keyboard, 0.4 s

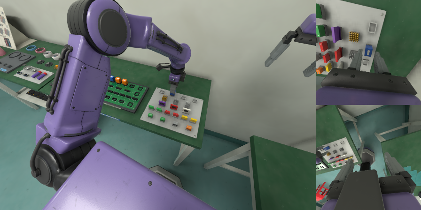R 405 221 304, 0 100 0, 89 0 -46, 94. L 91 482 457, 0 100 0, 35 0 94, 36. Camera 541, 0 82 58, 100 0 0

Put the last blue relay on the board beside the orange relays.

L> a1 f24
